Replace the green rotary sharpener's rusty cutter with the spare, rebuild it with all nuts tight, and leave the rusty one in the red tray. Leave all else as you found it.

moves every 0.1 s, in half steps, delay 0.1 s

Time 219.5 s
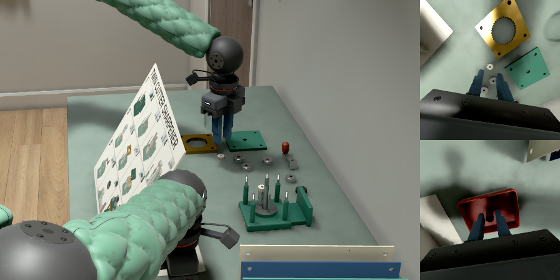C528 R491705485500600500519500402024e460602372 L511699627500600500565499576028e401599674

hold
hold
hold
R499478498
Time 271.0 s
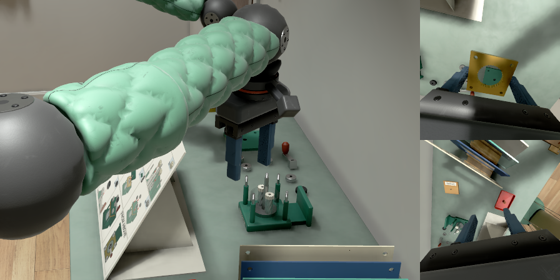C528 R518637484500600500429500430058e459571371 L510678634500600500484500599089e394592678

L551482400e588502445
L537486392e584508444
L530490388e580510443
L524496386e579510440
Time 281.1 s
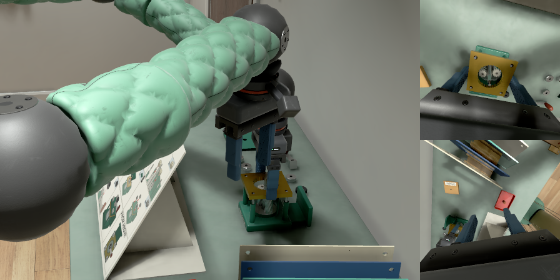C528 R518637484500600500429500430058e459570371 L533692562500600500484500599089e438602641

hold
hold
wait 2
L499496502
hold
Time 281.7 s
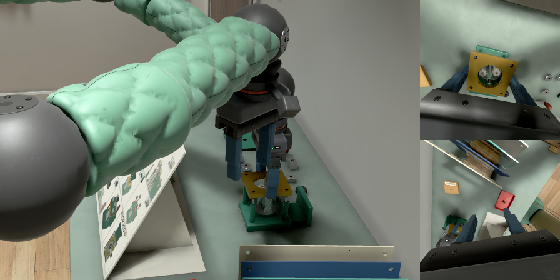C528 R518637484500600500429500430058e459570371 L533691562500600500484500599089e438602641

hold
L497496503
hold
L494496505
L493496502
L494496500
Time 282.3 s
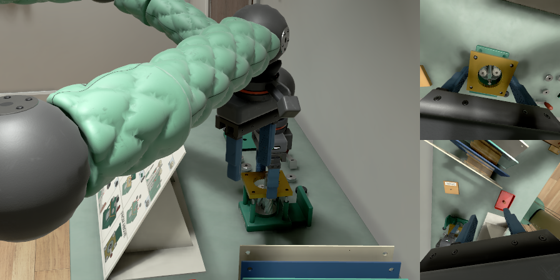C528 R518637484500600500429500430058e459570371 L533691562500600500484500599089e438602641

hold
L496496499
L499496498
hold
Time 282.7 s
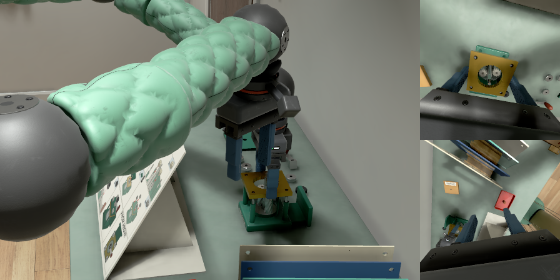C528 R518637484500600500429500430058e459570371 L533691562500600500484500599089e438602641

L500494500
L499494502
hold
L496494501
hold
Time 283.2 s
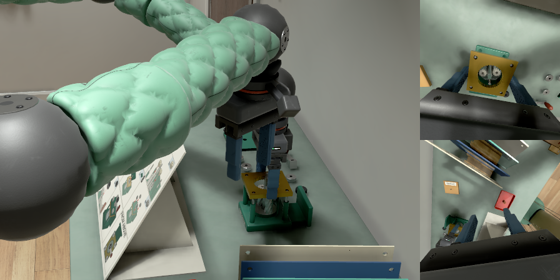C528 R518637484500600500429500430058e459570371 L533691562500600500484500599089e438602641

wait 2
L498496501
L498500501
L498504501
L498506501
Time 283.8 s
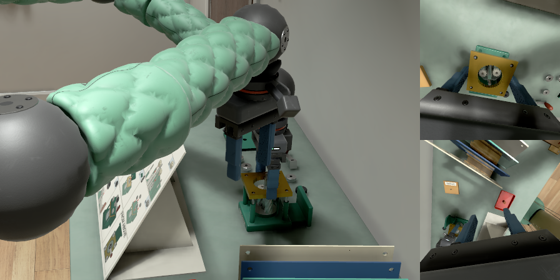C528 R518637484500600500429500430058e459570371 L533692562500600500484500599089e438602641

L498506501
L498506501
L496504501
L496504501
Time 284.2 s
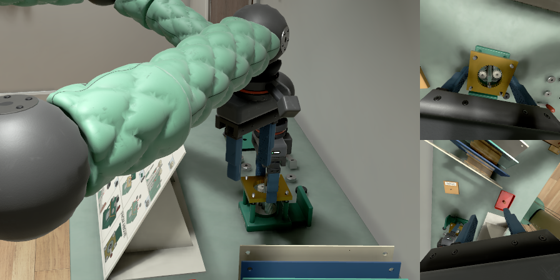C528 R518637484500600500429500430058e459570371 L533694562500600500484500599089e438604641

L498494499
L498490501
hold
hold
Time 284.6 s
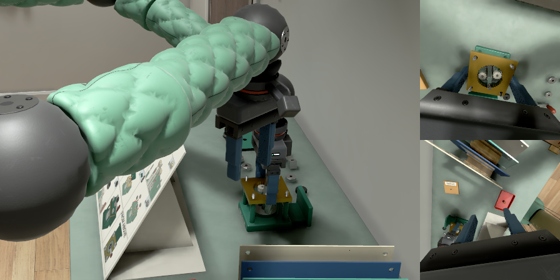C528 R518637484500600500429500430058e459570371 L533694562500600500484500599089e438604641

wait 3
L498496501
L499496502
hold
L499494504
L495494503
hold
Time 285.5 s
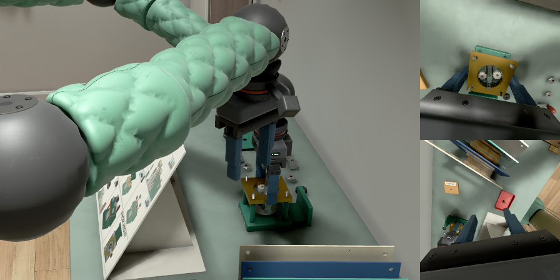C528 R518637484500600500429500430058e459570371 L533695562500600500484500599089e438604640

L493494502
L494494500
hold
L497494497
L499494498
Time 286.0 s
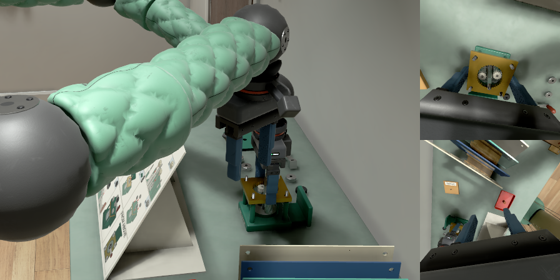C528 R518637484500600500429500430058e459570371 L533695562500600500484500599089e438604641

hold
L500494500
L501494502
L499496502
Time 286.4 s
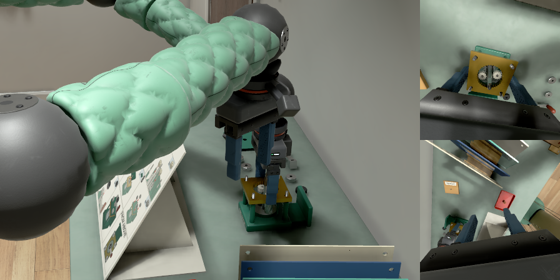C528 R518637484500600500429500430058e459570371 L533695562500600500484500599089e438604640

L496496501
hold
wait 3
L498498501
L498502501
